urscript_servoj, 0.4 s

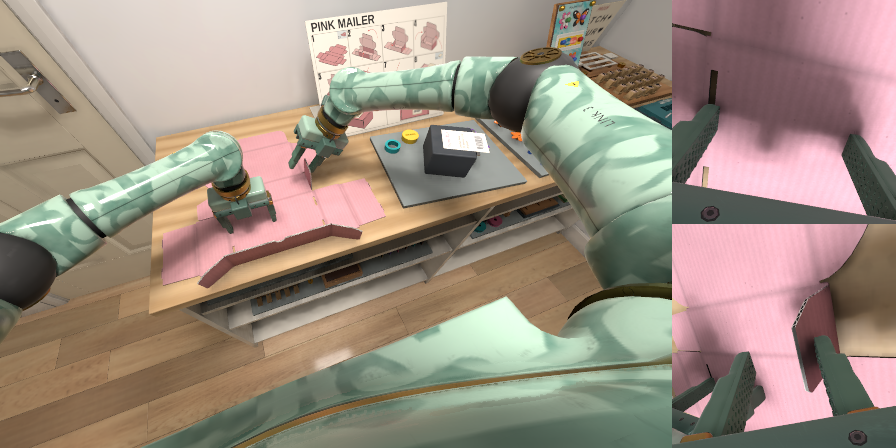R joints 92 29 -105 69 131 -54 43, 605 -104 75, 13 52 -84, 1 -85 -52, 46. L joints 76 14 -86 73 101 -99 90, 522 54 15, 1 0 -100, -1 -100 0, 94. Torso joints 321. Base. Camera 137 -24 524, 51 -18 -84, -34 -94 0
servoj([1.5990, 0.5037, -1.8394, 1.2040, 2.2905, -0.9460, 0.7515]) # right
rq_move(149) # right
servoj([1.3307, 0.2366, -1.5077, 1.2792, 1.7559, -1.7348, 1.5753]) # left
rq_move(38) # left
set_torso([0.321])
set_base([0.000, 0.000, 0.0000])

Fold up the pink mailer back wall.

servoj([1.5314, 0.3181, -1.8240, 1.0085, 2.3055, -0.9892, 0.7551]) # right
servoj([1.3214, 0.2212, -1.5217, 1.2544, 1.7427, -1.7363, 1.5702]) # left
rq_move(37) # left
set_base([0.000, 0.000, 0.0006])
